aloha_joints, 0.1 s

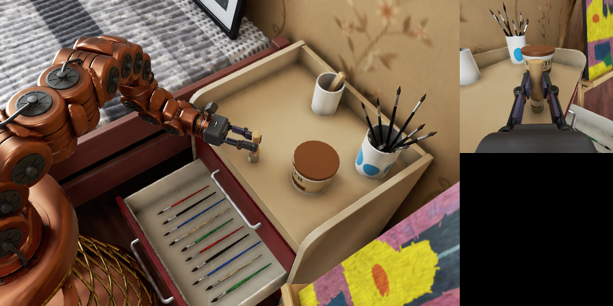R joints -4 31 -13 18 -83 31 -15, 662 -109 413, 38 -92 0, -92 -38 1, 19. Torso joints 446. Camera 113 -528 1369, 41 38 -83, 69 -72 1
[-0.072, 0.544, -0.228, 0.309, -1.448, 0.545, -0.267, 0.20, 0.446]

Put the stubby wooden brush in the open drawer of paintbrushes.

[-0.074, 0.541, -0.229, 0.311, -1.442, 0.544, -0.264, 0.00, 0.446]
